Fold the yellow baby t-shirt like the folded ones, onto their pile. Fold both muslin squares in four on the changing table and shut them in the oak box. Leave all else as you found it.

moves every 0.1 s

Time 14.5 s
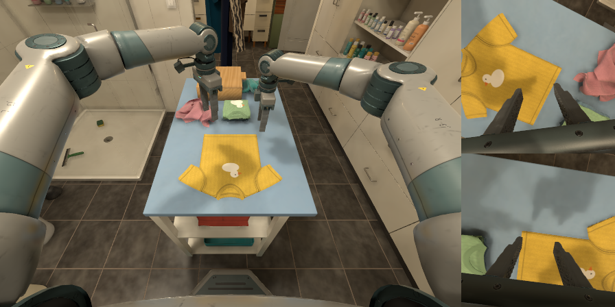C550 R530633402500600500500500400063e586553338 L475615396500600499448500586063e413542338 E500550

R494511503500500500494 L487535510501520499494
R494511503 L487535509501520500500
R494511503500500500493 L488535509500520500493
R495511502 L488535510500520500500e507523502
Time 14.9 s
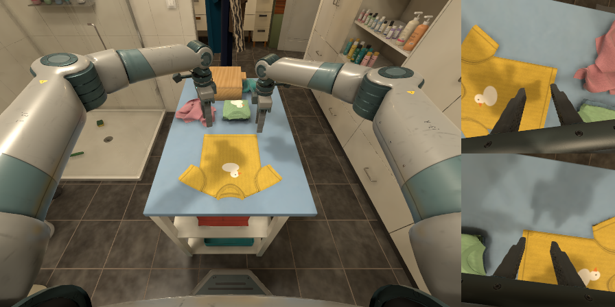C550 R528637403500600500500500400050e583555339 L471627400500600500470500595050e412550338 E500550

R495512502501500500494e487507503 L489535510500520500494e508522502
R495513502 L489534510501520500500e507521501
R495514502 L490534508501519500500e508522501
R496517502500500500500 L492532507501514500500
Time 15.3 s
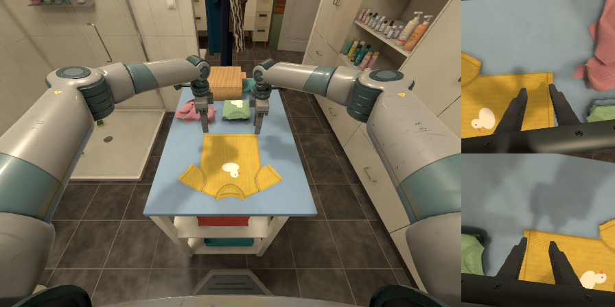C550 R526641404500600500500500400044e580557339 L468638403500600499490501600044e413556338 E500550

R497520502 L495531505
R498524503 L498529504
R498526503 L499528503
R498527503 L500527503
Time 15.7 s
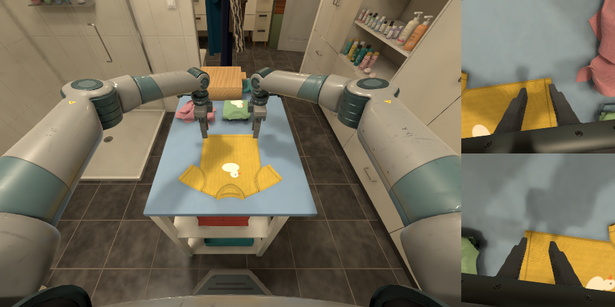C550 R525649405500600500500500400044e576563340 L466649405500600500500500600044e416563338 E500550

R499525502 L500525503
R499518501 L500517501
hold
L500501499
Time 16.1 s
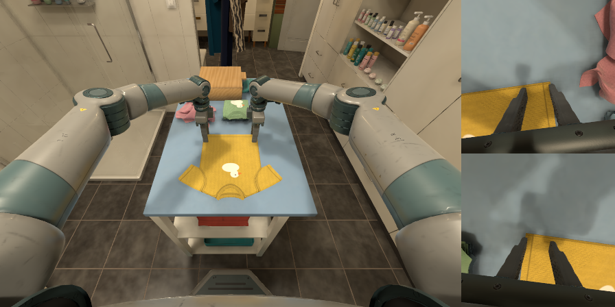C550 R525657406500600499500499400044e573568339 L466657406500600500500500600044e418568338 E500550

hold
hold
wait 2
L500498498
R501498498
